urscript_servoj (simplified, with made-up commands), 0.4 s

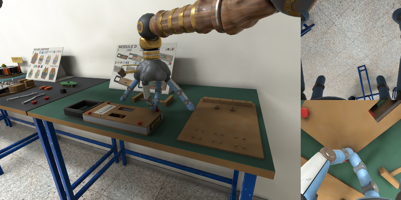R joints 62 60 -110 117 54 -88 62, 526 -211 50, 0 0 -100, 100 -2 0, 0, tips 0 -7 178, 143 0 160, 0 6 178, -142 0 161. L joints 30 76 89 92 -76 -91 -32, 249 868 216, 0 0 -100, 0 -100 0, 195, tips 0 110 179, 110 0 179, 0 -110 179, -110 0 179. Torso joints 459. Base. Camera -25 -467 306, 84 41 -35, 42 -91 -6
right: servoj([1.0793, 1.0387, -1.9167, 2.0379, 0.9444, -1.5371, 1.0876])
right: rq_move(255)
right: set_thumb([0.000, -0.007, 0.178])
right: set_index([0.143, 0.000, 0.160])
right: set_middle([0.000, 0.006, 0.178])
right: set_ring([-0.142, 0.000, 0.161])
left: servoj([0.5319, 1.3211, 1.5557, 1.6097, -1.3202, -1.5952, -0.5659])
left: rq_move(0)
left: set_thumb([0.000, 0.110, 0.179])
left: set_index([0.110, 0.000, 0.179])
left: set_middle([0.000, -0.110, 0.179])
left: set_ring([-0.110, 0.000, 0.179])
set_torso([0.459])
set_base([0.000, 0.000, 0.0000])

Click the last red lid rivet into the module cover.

right: servoj([1.0794, 1.0344, -1.9214, 2.0293, 0.9392, -1.5306, 1.0834])
right: set_thumb([0.000, 0.000, 0.175])
right: set_index([0.130, 0.000, 0.170])
right: set_middle([0.000, -0.005, 0.172])
right: set_ring([-0.129, 0.000, 0.169])
set_base([0.000, 0.000, -0.0001])
